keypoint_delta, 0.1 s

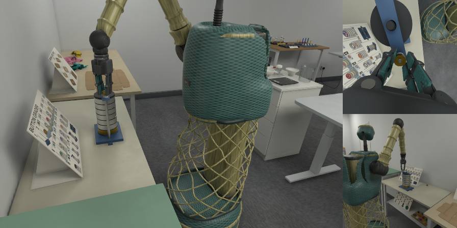R -303 410 1049, 1 100 0, 98 -1 -22, 26. Base. Camera 698, 2 45 89, 100 -4 0

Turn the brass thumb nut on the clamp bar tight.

R497497501525500494474501505 B500500500
